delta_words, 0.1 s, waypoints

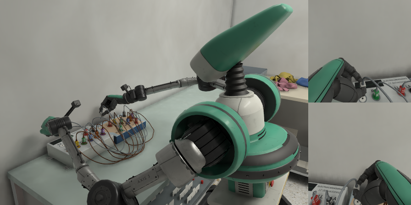R -252 488 1192, -60 75 -29, -67 -27 69, 1, tips 16 36 123, 16 59 125, 7 45 63, -10 44 56, -22 42 50. L -383 480 962, 8 75 66, 88 26 -40, 2, tips 15 -35 124, 17 -58 125, 6 -45 62, -10 -43 56, -22 -42 51. Base. Camera 1419, 1 34 94, 100 -2 0

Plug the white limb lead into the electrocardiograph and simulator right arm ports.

R left 3 down 9 away 3 tipnear 3 tipright 5 close 1t502510497i502491497m500500500r500500500l501499501 L left 3 down 10 away 3 tipnear 3 tipright 4 close 2t502489496i501510497m500500500r500500500l501501501 B500500500
